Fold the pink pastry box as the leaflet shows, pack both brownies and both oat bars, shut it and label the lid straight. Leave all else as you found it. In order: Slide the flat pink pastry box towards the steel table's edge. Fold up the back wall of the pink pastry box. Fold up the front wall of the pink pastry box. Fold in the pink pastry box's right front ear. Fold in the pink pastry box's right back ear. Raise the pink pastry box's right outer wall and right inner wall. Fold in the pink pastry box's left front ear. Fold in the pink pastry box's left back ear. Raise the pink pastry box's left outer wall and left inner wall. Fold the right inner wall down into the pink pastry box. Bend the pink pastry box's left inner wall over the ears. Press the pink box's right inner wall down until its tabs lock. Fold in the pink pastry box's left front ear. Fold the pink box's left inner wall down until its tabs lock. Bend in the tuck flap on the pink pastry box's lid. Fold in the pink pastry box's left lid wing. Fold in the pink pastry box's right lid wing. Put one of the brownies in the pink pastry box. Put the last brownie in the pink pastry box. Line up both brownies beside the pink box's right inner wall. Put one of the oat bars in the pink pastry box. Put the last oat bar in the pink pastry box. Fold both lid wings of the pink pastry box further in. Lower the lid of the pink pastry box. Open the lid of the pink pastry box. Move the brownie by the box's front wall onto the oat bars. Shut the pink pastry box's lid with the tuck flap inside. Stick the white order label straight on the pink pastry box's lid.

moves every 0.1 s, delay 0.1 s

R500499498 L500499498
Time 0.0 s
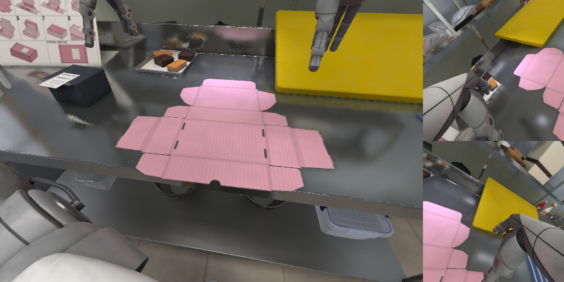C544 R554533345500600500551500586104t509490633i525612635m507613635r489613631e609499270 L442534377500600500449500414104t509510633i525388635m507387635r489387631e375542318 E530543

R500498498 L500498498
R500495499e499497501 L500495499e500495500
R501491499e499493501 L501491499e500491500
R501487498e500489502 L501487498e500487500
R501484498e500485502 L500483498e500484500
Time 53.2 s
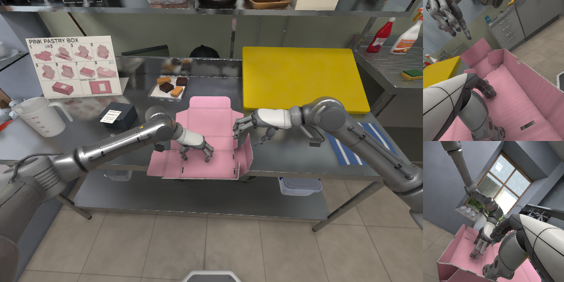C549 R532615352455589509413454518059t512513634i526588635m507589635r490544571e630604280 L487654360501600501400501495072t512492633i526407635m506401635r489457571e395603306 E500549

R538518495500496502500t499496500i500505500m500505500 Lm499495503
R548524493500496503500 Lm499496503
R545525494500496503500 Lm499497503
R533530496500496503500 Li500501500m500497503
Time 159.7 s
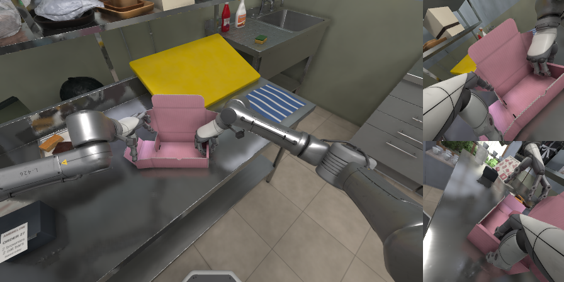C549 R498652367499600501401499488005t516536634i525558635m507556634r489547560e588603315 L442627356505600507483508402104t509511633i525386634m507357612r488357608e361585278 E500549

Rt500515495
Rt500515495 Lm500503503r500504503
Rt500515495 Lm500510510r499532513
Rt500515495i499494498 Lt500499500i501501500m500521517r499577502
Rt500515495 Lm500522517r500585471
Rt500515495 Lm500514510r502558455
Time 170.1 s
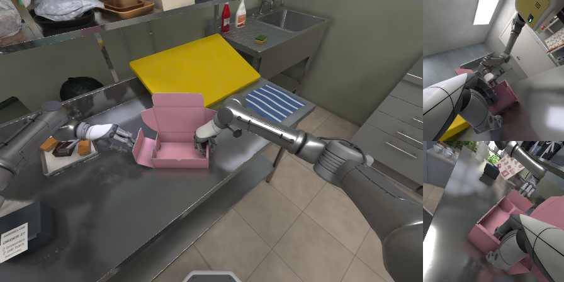C549 R498652367503600499401503488004t516537634i526558635m506556634r489547559e587602316 L423642364562579498421562499029t515472634i525426636m507426635r489456572e372597285 E500549

Rt503529489 L526485500e501497505
Rt503529489 L517492499500501499500e502498505
Rt503529489 L506497499
Rt503529489 L501499499
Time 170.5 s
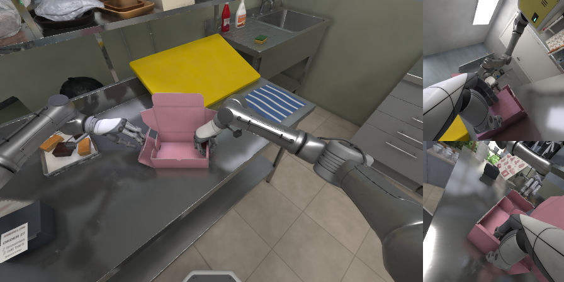C549 R498653367503600500401503489004t516537634i526558635m506556634r489547559e586602316 L432636364562578497422562500029t515472634i525426636m507426635r489456572e371595285 E500549

Rt503529489
Rt503529488
Rt503529488 L502501501500500499500t499503500i500497500m500497500
Rt503529488 L504506505500501496500t499506500i500493499m500494500
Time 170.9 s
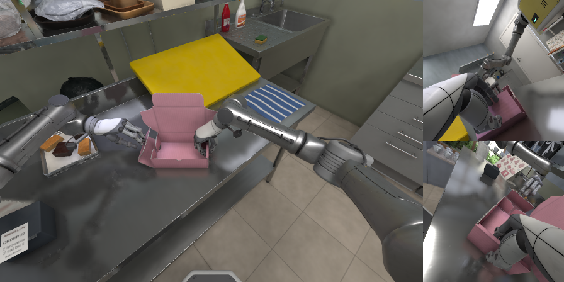C549 R498653367503600500401503489004t516537634i526557635m506556634r489547559e587602316 L432636364562578497422563500029t515472634i525426636m507426635r489456572e371596285 E500549

Rt503529488m500491496 L506510507500501493500t498509500i500488499m500491500
Rt503529488 L510511505500501492500i500489499
Rt503529488 L513509501500500493500i500495500m500495500
Rt503529488 L517505499500500495500i500501501m500497501
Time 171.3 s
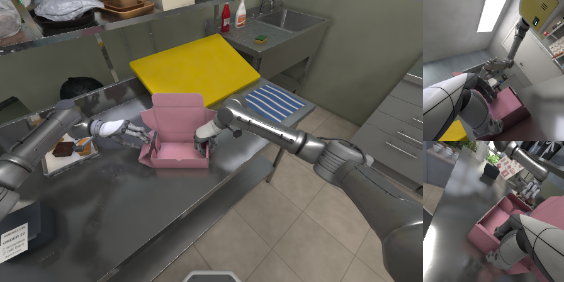C549 R498652366503600500401503489004t516537634i526558635m508556634r489547560e587602316 L435640366570572496428570501049t513481634i525414634m507417635r489456572e376600288 E500549

Rt504529488 L520502498t500501500
Rt504529488 L522498499501500501500
Rt504529488 L521497499500500504500i500501500
Rt504529488 L519496500500500507500m500501500e497492504
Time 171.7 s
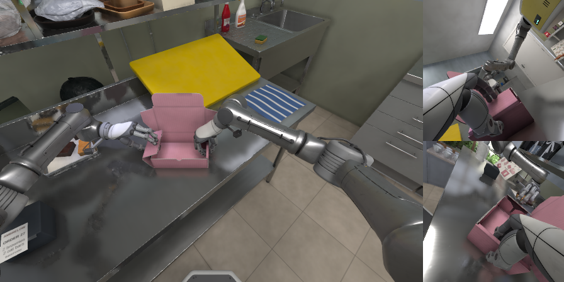C549 R498653367503600500401503489004t516537634i526558635m508556634r489547560e587602316 L444640366570571496429570501051t513483634i525416636m507415636r489456572e379603288 E500549

Rt504529488 L517497500500500510500e495489505
Rt504529488 L514498499500500513500e494487505
Rt504529488 L510498499500500514500
Rt504529488m498491495 L506498499
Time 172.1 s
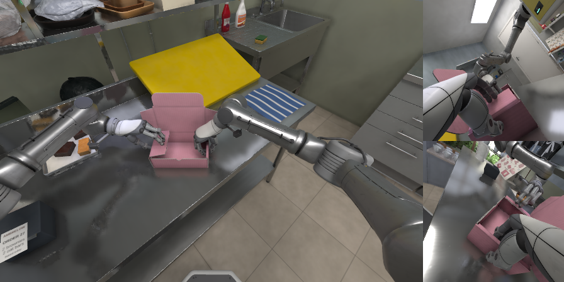C549 R498652367503600500401503489004t516537634i526558635m508556634r489547560e587602316 L449640366559580496420559501051t513483634i525416635m507416636r489456572e376599290 E500549

Rt504529488 L502499499501499503500t500499500
Rt504529488 L501500499
Rt504529488 L501500500500500500500t500498500
Rt504529488 Lm500501499
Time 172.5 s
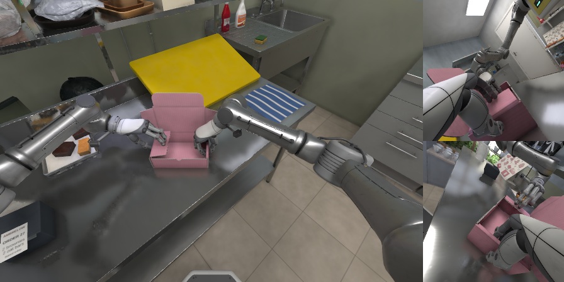C549 R498652367503600500401503489003t516537634i526558635m506556634r489547560e587602316 L449640366555583497416555500051t513483634i525416635m507416636r489456572e375597290 E500549

Rt504529488
Rt505533485i496485494m499489494 L502500499500500502500t500499500i500502500m500503500
Rt505535484i496484493 L503501499500500508500t500500501i500505500m500504500
Rt505535484 L505502500500500514500t500501500i500505500m500504500
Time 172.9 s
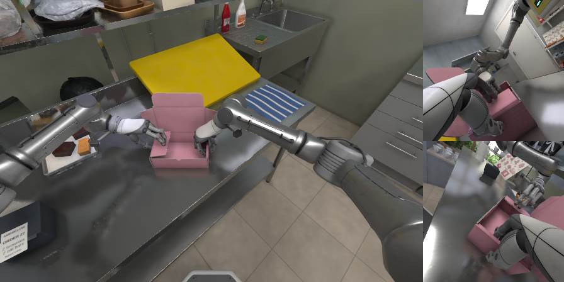C549 R498652367503600500401503489003t516537634i526558635m506556634r489547560e587602316 L449640366553585496415553500049t513483634i525417635m507418635r489456572e375597290 E500549

Rt505535484 L504502500500500517500i500505500m500505500
Rt506535484m500489494 L504503500500500518500i500505500m500505500
Rt506536484 L503504500500500518500t500499500i500505500m500499500
Rt506536484 L502505500500500519500i500505500e502481514
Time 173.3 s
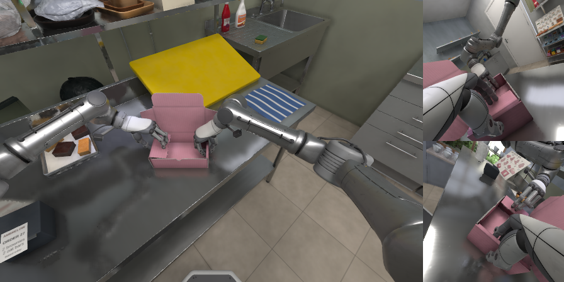C549 R498652367503600500401503489003t516537634i528557635m506555634r489547560e587602316 L450642366532595496405532500044t513484634i525424635m507424635r489456572e374590293 E500549

Rt506536483 L502507500500500518500i500505500e504483515
Rt506536483 L502508500500500517500t501491499i500503499m500504499r500500499
Rt506536483 L501510500500500515500t501491499r500500498
Rt506536483i494484492 L499510500500501512500t500494499r500500497
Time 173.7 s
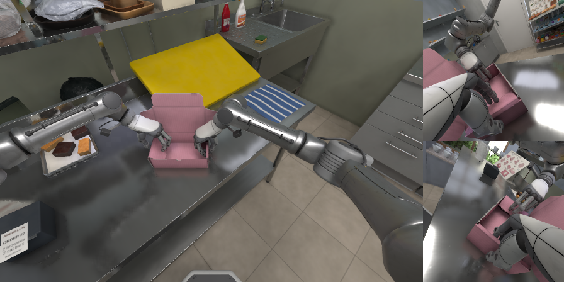C549 R497652367503600500401503489003t516537634i528557635m506555634r489547560e586602316 L449645366507600496400507501037t514479634i526428635m507423635r489456571e374584298 E500549

L498507499501502507500t500496500i499504500m500504500
L498505498501504503500t500497500r500500498
L497504499500505502500t500497500i500504500m500503500
L498504499500505501500t500496499i500505499m500503500
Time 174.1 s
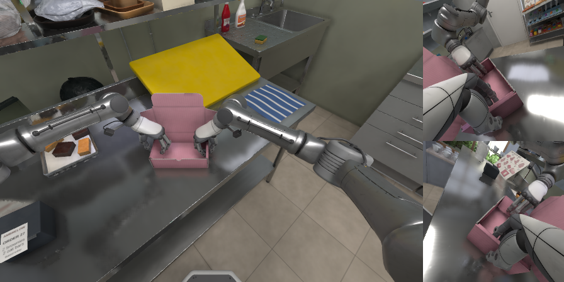C549 R497652367503600500401503489003t516537634i528557635m506555634r489547560e586602316 L448648366499600496400499504028t515473633i525430635m507428634r489456568e376583300 E500549

L498503499500504501500t500496499i500505499m500503500
Rt507536483i493483492 Lt500497500
L500500499500501500500t500497500i500504500m500502500
Lt500496499i500505499m500503499r500499499
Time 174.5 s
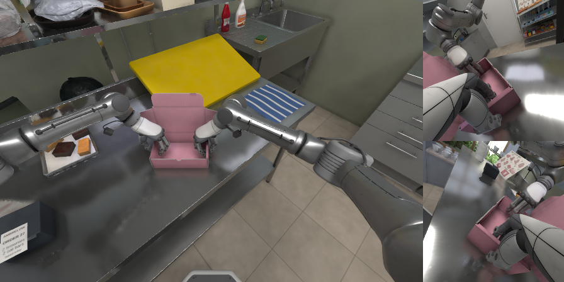C549 R497652367503600500401503489003t516537634i529557635m506555634r489547560e586602316 L447649366497600496400498509021t515469633i525433635m507431634r489456568e377583301 E500549

Lt500495499i500506499m500504499
R501499499500500500500 Lt500494499i499507498m500504499
Ri492482491 Lt500494499m500504499r500500499
Lt500493499i499507499m500504500
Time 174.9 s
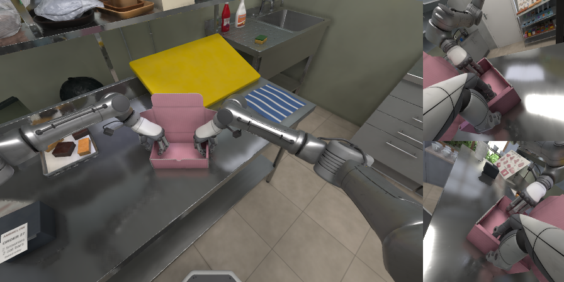C549 R497652366504600500401504490003t516537634i529557635m506556634r489547560e587602315 L447649365498600496400498509012t516465632i525436635m507435633r489455567e377583301 E500549

Lt500492498i499507498r500500499
Ri501485494 Lt500490498i499509498m500504500r500500499
Lt500489497i499509498m500504499
Lt500488496i499509497m500505498r500500499
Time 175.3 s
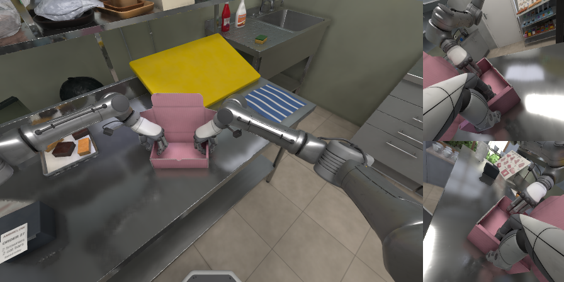C549 R498652366504600500401504489003t516537634i522557635m506556634r489547560e587602315 L447649365498600496400498509007t517463632i525439635m507440633r489456566e377583301 E500549

R502503498 L501499498502501501500t500485495i498510497m500505498
R503505498i498484492 L501500497504501500500t500484495i498510497r500499499
L500500497503501497500t501483494i498511496m499505498r500499499
L499501498501501494500t501482494i498512496m499507498
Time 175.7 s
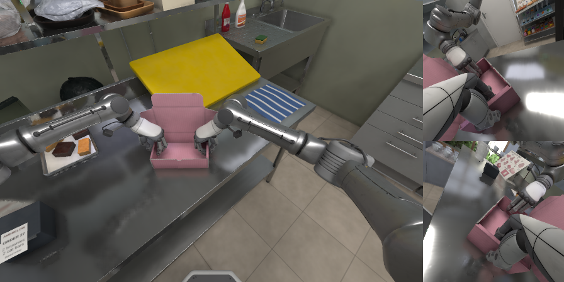C549 R498652367503600500401503489003t516537634i522557635m506556634r489547560e587602315 L447649365498600500401498510004t517461632i526440636m507441633r489455565e376583300 E500549

R502505498499500501500 L498501499500500492500t501481493i497514495m499508497r500500499
Rt506535483i500485493 L499501499499500491500t501480492
Rt506535483 L498502499499500491500t501479492i496515494m500509496r500500499
Rt506535483 L498502499499500492500t501478491i497516493m500509495r500500499
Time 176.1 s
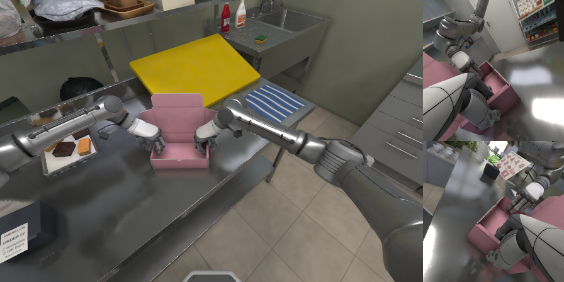C549 R498652367503600500401503488003t516537634i522557635m506556634r489547560e587602316 L446649365509600499401510510003t517461632i526440636m506442634r489455563e375585298 E500549

Rt506535483 L499503499499500492500t501478491
Rt506535483 L499503499499500491500t501477491i496517493m499511494r500499499
Rt505535483 L498503498499501491500t501476490i494518492
Rt505535483 L499504498499501492500t501476490m499512494
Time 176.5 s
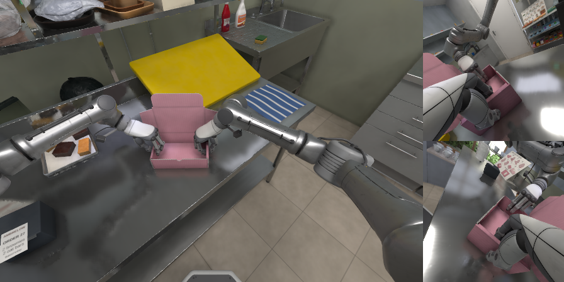C549 R498652367503600500401503488003t516537634i522557635m506556634r489547560e587602316 L446649365522598499403522510003t517460632i526440636m507441634r489454562e375588296 E500549

Rt505535483m499488493 L500504499499500495500t501475489i496520491m498513493r500500499
Rt505535483 L501503499499500499500t501475489
Rt505535483 L502503498500500505500t501474489i494521491m499514492r500500499
Rt505535483 L502504497500501509500t501474488i491520491
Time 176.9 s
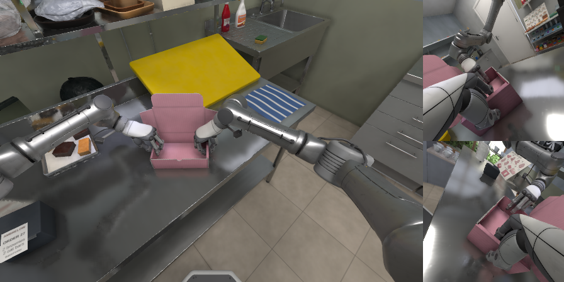C549 R498652367503600500401503488003t516537634i522557635m505556634r489547560e587602316 L446650366525597498404525509003t517460632i530440636m506441634r489454561e375590295 E500549

Rt505535484i499485494 L502504497501501512500t502473488
Rt504535484 L502504498501501512500t502473488i493521490r500500499
Rt504535483 L502504498500501508500t502474488e503493507
Rt504535483i499485493 Lt502474488
